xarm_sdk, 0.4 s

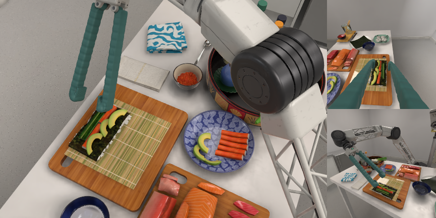R 751 509 145, -56 44 -70, 72 68 -14, 70. Camera 184 472 904, 52 -16 -84, -31 -95 0
arm.set_servo_cartesian([751.2, 508.5, 144.6, -168.7, -44.2, 125.4])
arm.set_gripper_position(313)

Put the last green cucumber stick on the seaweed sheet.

finish()
